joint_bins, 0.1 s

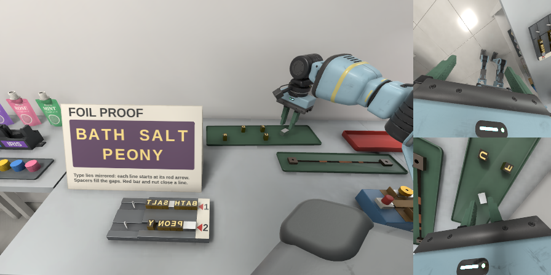R joints 110 79 -75 67 87 -92 -98, 463 -666 854, 1 1 -100, 100 -8 1, 26. L joints 157 48 -85 115 126 -107 74, 380 209 1106, -1 0 -100, 0 -100 0, 110. Torso joints 334. Base. Head -40 38. Camera 204 -56 1247, 60 -51 -61, -64 -76 0

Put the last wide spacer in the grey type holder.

125 128 127 128 129 131 128 60 128 128 128 128 128 128 128 255 128 128 128 128 128 128
